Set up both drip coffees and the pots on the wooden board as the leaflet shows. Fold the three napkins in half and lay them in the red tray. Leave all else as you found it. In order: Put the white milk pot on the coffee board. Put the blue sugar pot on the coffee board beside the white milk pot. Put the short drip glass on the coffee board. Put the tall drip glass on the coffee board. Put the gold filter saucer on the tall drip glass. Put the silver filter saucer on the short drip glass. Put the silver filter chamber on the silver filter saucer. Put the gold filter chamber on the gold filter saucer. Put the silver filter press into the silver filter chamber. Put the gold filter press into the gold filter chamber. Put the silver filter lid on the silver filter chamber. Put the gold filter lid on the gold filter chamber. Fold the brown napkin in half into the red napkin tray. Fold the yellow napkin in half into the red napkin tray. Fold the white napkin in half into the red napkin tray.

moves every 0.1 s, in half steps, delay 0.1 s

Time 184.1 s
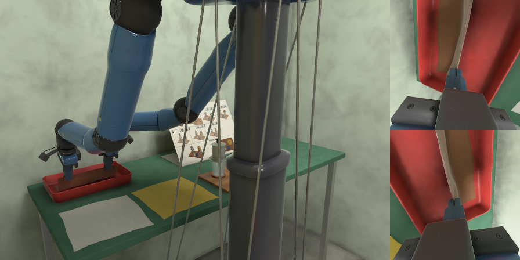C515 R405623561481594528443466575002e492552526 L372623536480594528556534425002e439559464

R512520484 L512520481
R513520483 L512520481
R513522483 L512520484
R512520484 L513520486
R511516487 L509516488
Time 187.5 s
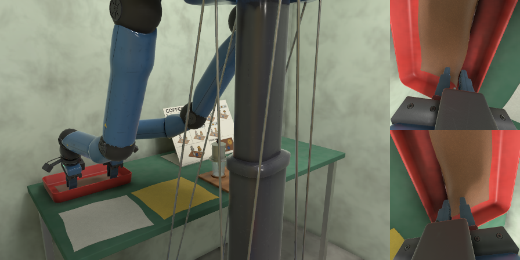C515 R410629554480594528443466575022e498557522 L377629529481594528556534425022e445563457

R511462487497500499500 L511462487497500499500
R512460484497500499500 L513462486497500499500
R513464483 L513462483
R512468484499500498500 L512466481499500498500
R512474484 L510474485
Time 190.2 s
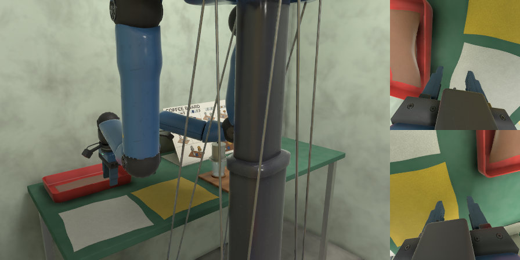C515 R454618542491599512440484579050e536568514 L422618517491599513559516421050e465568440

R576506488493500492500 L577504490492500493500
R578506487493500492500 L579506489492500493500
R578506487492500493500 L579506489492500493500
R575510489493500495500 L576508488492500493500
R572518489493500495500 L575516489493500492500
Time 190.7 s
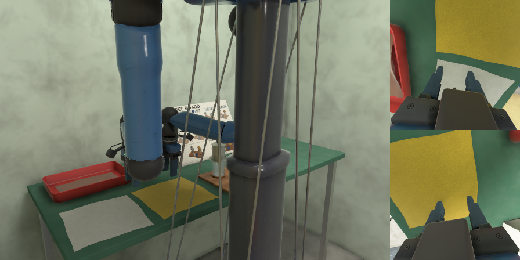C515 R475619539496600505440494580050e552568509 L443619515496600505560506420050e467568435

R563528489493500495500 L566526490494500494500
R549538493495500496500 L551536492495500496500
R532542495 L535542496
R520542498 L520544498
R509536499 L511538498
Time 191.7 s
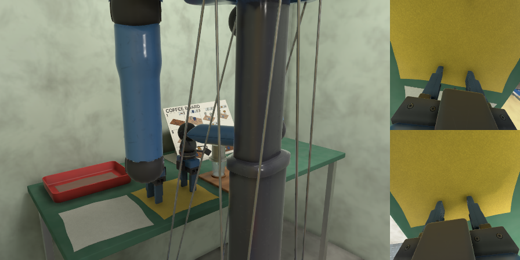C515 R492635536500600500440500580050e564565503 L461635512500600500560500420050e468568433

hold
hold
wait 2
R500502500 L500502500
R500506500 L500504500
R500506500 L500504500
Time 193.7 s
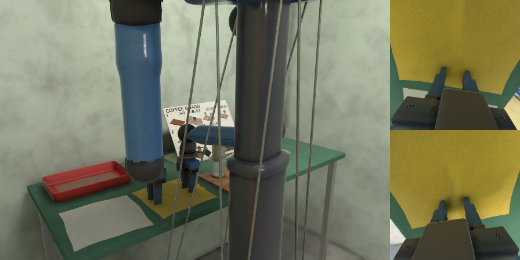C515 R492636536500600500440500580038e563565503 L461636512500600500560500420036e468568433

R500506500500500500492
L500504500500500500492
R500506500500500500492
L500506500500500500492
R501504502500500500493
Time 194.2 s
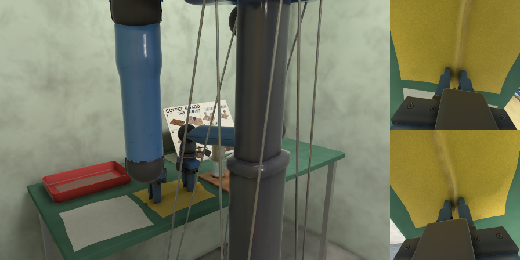C515 R492636536500600500440500580017e563565503 L461636512500600500560500420022e468568433

L498504501500500500494
R498506501500500500496
L498506501500500500497
R500506500500500500497
L500504500499500498497
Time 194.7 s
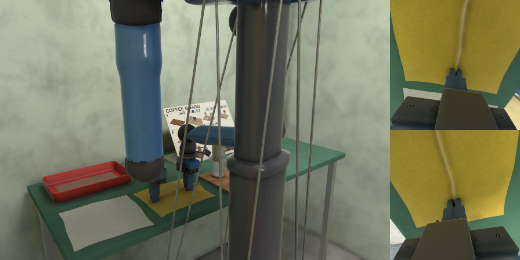C515 R492636536500600500440500580005e563565503 L461636512500600500560500420003e468568433

hold
hold
R500504500 L500506500
hold
R500506500
L499504498
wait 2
L500506500
hold
R500504500
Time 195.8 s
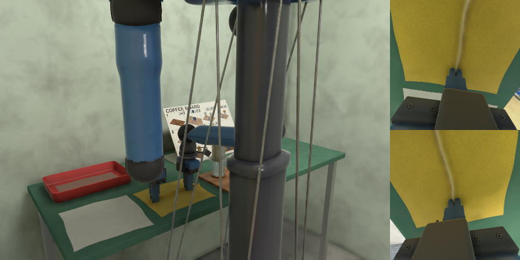C515 R492636536500600500440500580002e563565503 L461636512500600500560500420002e468568433

hold
R500506500 L499504498
hold
hold
L500506500
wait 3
R500500500 L499500498
R500494500 L499494498
R500482500 L500482500501500502500
R500468500 L500470500
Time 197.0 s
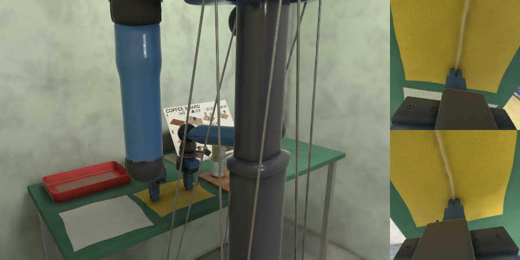C515 R492636536500600500440500580002e564565503 L461636512500600500560500420002e468568433

R502456499501500502500 L499458498
R502448499 L499448498503500501500
R499440498 L499438498
R497432499503500501500 L499432498
R497430502 L497430502501500502500
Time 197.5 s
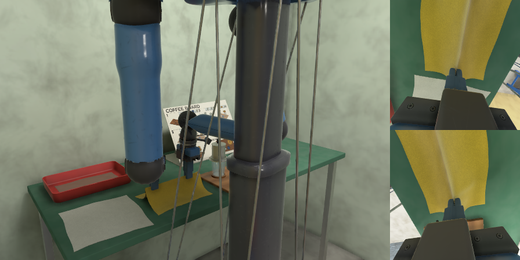C515 R492623536499600501440499580002e565565502 L461623512499600502560502420002e468568431

R494432506503502501500 L494430506502500503500
R483438514507502505500 L482436513506500506500
R470444524509500508500 L469444522509500508500
R461452532512500509500 L461454532512500509500
R454460536515502510500 L452460537513500511500
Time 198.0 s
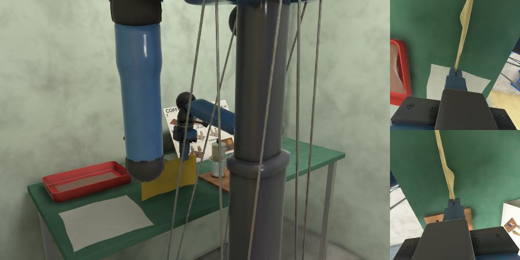C515 R488605539495600506440492580002e562566504 L457605515495600507560508420002e468568434

R449464536516502512500 L448464537514502513500
R448466534516500512500 L447466535516502512500
R444472530513500511500 L443470529515500510500
R440476523511500507500 L438476524510500510500
R435482519507500505500 L433482520507500508500
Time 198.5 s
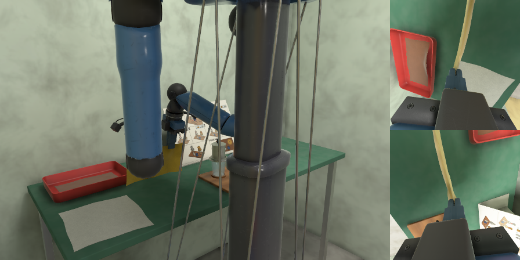C515 R472595549484597520443474578002e552568509 L441594525485597521557526422002e467568440

R431488517 L430488515
R430492510503500501500 L430492510504500502500
R431496508504500502500 L430496506
R430496506 L429496504
R430496506 L429496504502500503500
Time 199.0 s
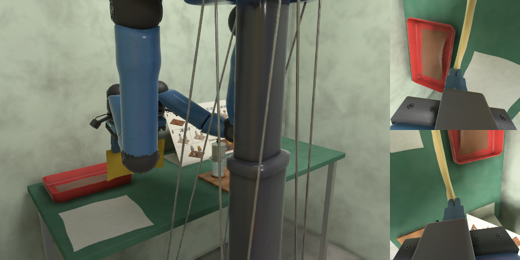C515 R455592552482595524443470577002e535568515 L424592528483596524556530423002e463567446

R430498506501500502500 L430496506
R430498506504500502500 L429498504502500503500
R430498506 L428498507
R431498508502500503500 L429498509504500502500
R431498512502500503500 L430498510
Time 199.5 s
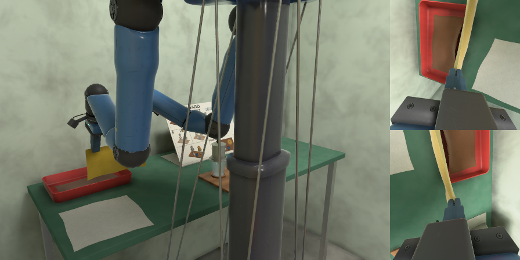C515 R433591554481595526444468576002e518565519 L402591530481595526556532423002e456566452

R431500517 L432498514
R432502523 L431500521501498502500
R435502528 L433502525
R437504531501500502500 L435502531501500502500
R440504537 L439502535
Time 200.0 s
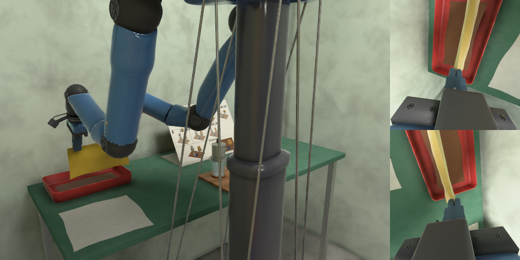C515 R416591558480594526444467576002e502559523 L385592534480594527556533424002e446562460

R442504540 L440502537
R443506542 L441504538
R445510541 L444506539
R449514539 L446512538
R458524536 L456522532
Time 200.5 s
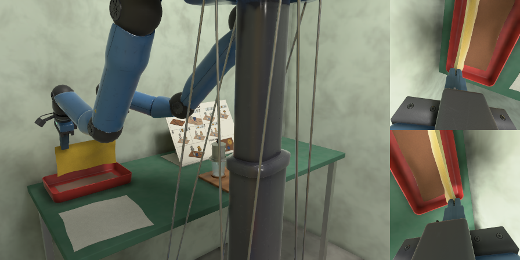C515 R398593569479594527444466576002e488549529 L367593545480594527556533424002e434553471

R470534529 L468530525
R483538519 L482534517
R492536514 L490534510
R496530509 L495530507
R500524507 L499524505
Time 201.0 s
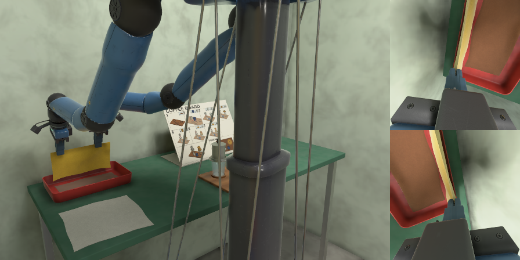C515 R391601575479594527444466576002e480541534 L360601551480594527556534424002e427547477

R501518506 L499516503
R502512503 L499508503
hold
R503502501 L500500500
hold
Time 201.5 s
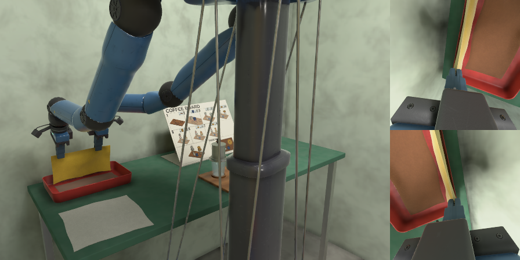C515 R391605576479594527444466576002e478539535 L360605552480594527556534424002e427546478

hold
hold
hold
hold
hold
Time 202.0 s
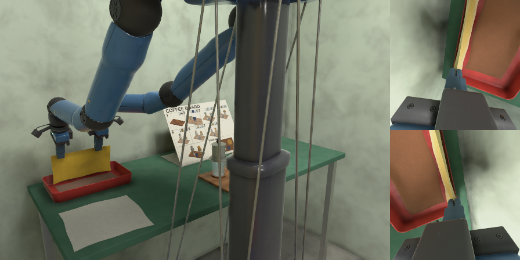C515 R391606576479594527444466576002e478539535 L360605552480594527556534424002e426546478

hold
R502502499 L501502497
R502506496 L501506495
R505512493 L504512491
R510516490 L507516489
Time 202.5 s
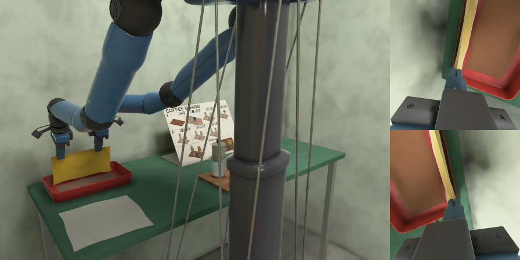C515 R391607576479594527444466576002e478539535 L360606551480594527556534424002e427546478

R514516485502502499500 L512516484
R516512479 L514514480
R518512478 L515512478
R516514479 L517514477
R516516479 L515516478
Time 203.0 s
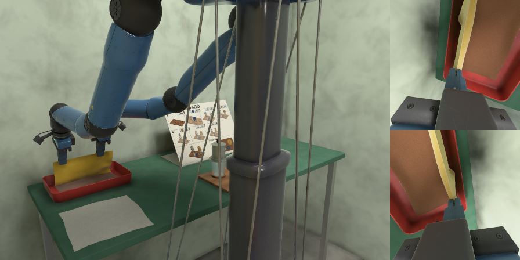C515 R395611571479594527445466576002e482544532 L364610547480594527556534424002e430550474

R517516481 L514518480
R515518482 L514520480
R515520482 L512518481
R515520482 L512520481
R513520483 L511520482
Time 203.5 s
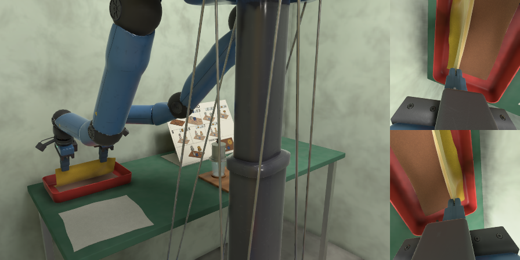C515 R399616565479594527445466576002e487548528 L367616542480594527556534424002e435555469

R513522483 L512522481
R513520483 L511520482
R513520483 L511522482
R513522483 L512520484501502502500
R513522483 L513520483
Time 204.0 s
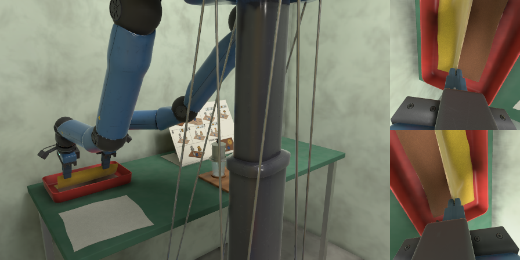C515 R402621561479594527445466576002e490551526 L370621537480594527556534424002e438558465

R513520483 L512522481500500500500
R513520483 L512522481
R513520483 L513520483
R514520485 L512518484
R513520486 L512520484
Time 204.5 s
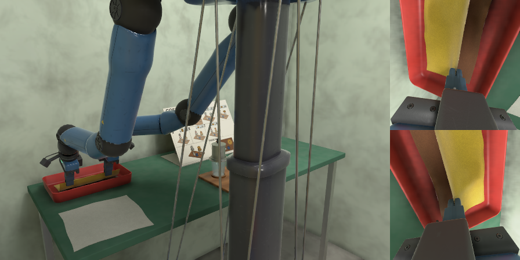C515 R406627556479594527445466576002e494554524 L374627532480594528555534424002e442561460

R511516487 L509516488
R510512490 L507512489
R506508494 L505508493
R502506496 L502506496
hold
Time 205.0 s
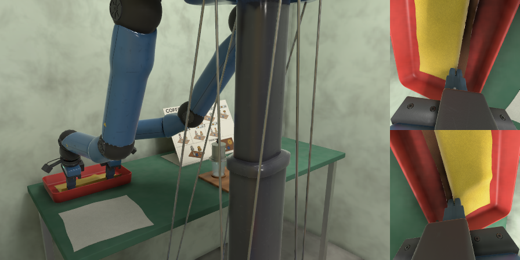C515 R408631553479594527445466576002e496556522 L377631529480594528555534424002e444562458

R502500499
hold
hold
R500500500502502499520 L500498500500500500520
hold
R500498500500500500500
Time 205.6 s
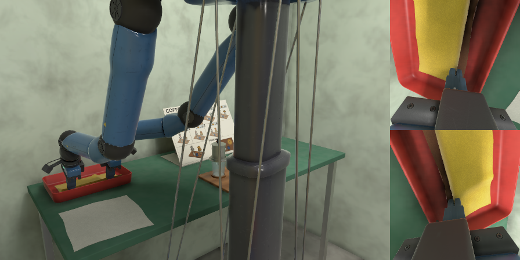C515 R408631553480594527445466576002e496555522 L377631529480594528555534424002e444562458

hold
hold
hold
hold
hold
hold
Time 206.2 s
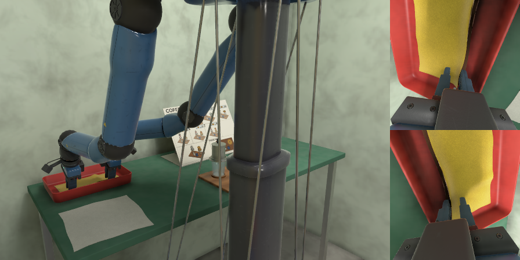C515 R408631553480594528445466576022e496555522 L377631529480594528555534424022e444562458

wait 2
R502494499 L501494497
R502488496 L502488496
R507478492 L505478493
R508468491497500499500 L508468491499500498500
R509462488 L511462487
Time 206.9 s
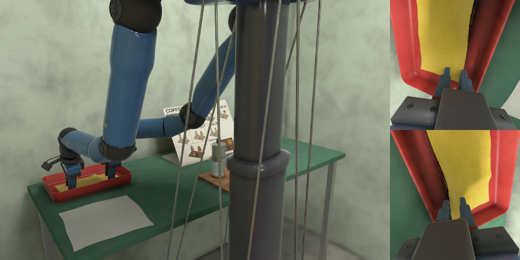C515 R409628552480594528445466576022e497556521 L377628528480594528555534424022e445563457

R511460487499500498500 L513460486497500499500
R512462484499500498500 L512460484
R512464484497500499500 L513464483497500499500
R512470484 L512470484
R510476485499500498500 L510476485499500498500
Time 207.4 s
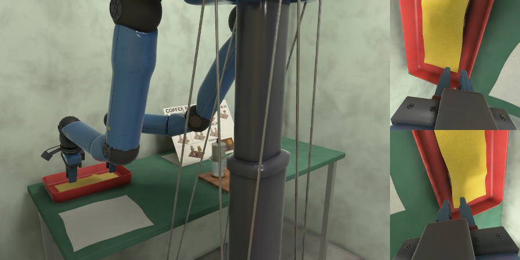C515 R412617548481595525445468577022e502559520 L381617524481595526555532423022e449564453

R507486489 L507486489
R503492494 L504492495
L502496499
L500498500
hold
hold
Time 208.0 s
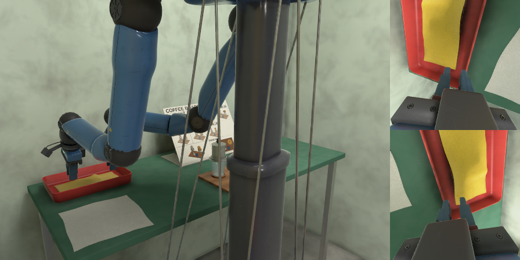C515 R413615546481595525445469577022e503560519 L382614522481595526556532423022e450565452

R504500495498500501528 L501500495497500499528
R506500490497500499500 L505500488
R511500480496500498500 L510500481496500498500
R515500470495500496500 L515502470495502496500
R520504458495502496500 L518504459495502496500
